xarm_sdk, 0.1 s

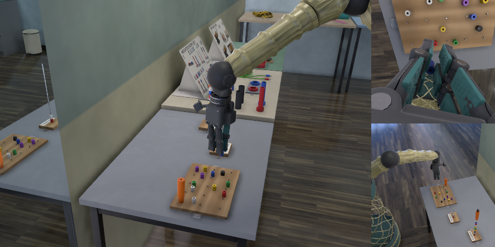R 764 67 194, 0 0 -100, -11 -99 0, 12. Camera 319 961 744, 48 -76 -43, -84 -54 1
arm.set_servo_cartesian([764.2, 67.5, 194.4, 179.9, -0.1, -6.3])
arm.set_gripper_position(93)

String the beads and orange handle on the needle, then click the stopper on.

arm.set_servo_cartesian([777.7, 39.7, 238.2, 179.9, 0.0, -7.3])
arm.set_gripper_position(0)
